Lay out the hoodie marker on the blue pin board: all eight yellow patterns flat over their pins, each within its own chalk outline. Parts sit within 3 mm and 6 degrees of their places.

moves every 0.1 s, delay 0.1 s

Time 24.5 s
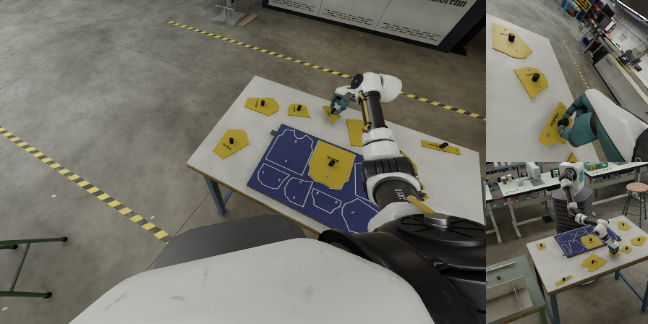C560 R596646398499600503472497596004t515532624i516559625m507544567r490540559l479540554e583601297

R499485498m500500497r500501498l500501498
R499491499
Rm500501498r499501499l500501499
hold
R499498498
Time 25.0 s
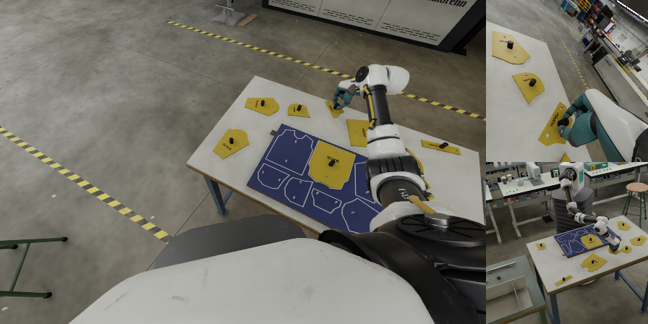C560 R596641398499600503472497596005t515532624i516559625m507545563r490542557l478541551e584600297

Rr500501499
hold
B500503494
B501510482
B502517469
R496496498501500500500 B503523458
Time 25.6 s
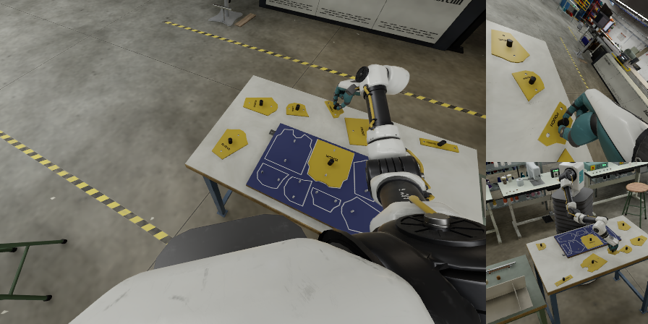C560 R596641397498600503472497596005t515532624i516559625m507545563r490543556l478541551e582600295

B504529448
B505534439
B505538431
B506540426
B507542423
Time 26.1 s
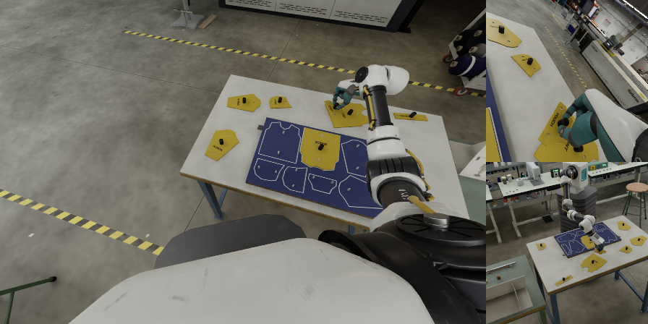C560 R596641398498600504472496596005t515532624i516559625m507545563r490543556l478541551e583600293

B507542423
B506541423
B506539428
B506537433
B505533440
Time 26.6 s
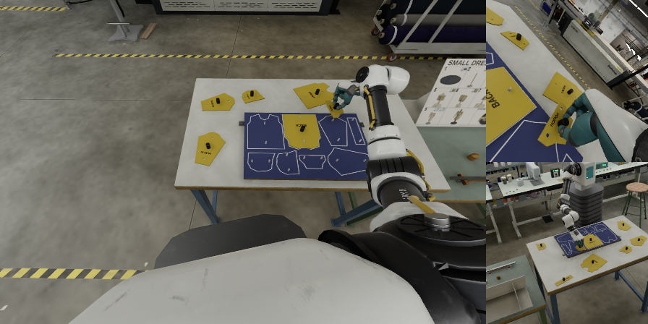C560 R596641398498600504472496596005t515532624i516559625m507545563r490543556l478541551e584600295

B504527448
B502521460
B501515472
B501509484
R500498499
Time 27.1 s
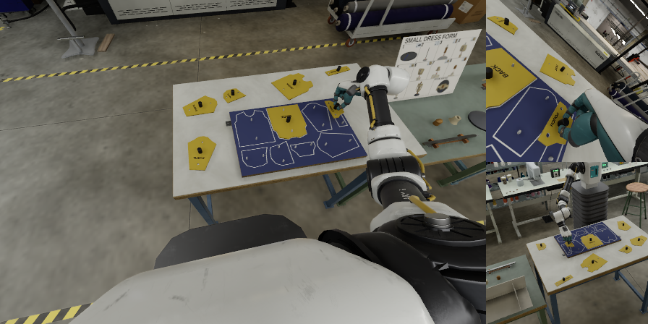C560 R597641398498600504472496596005t515532624i516559625m507545563r490543556l478541551e585600296

hold
hold
hold
hold
R495497495500504500500
